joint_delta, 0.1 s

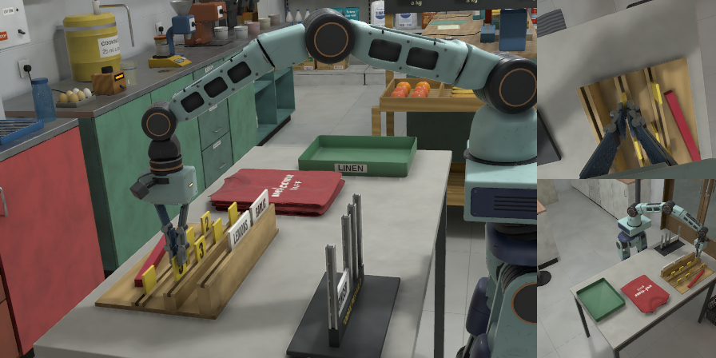R joints -21 66 -3 52 4 62 110, 656 233 925, -1 2 -100, 100 -3 -1, 5. Torso joints 447. Base. Camera 90 1330 1498, 29 -90 -33, -96 -29 -7

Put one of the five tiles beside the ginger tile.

R495452498539501509502495 B500500500
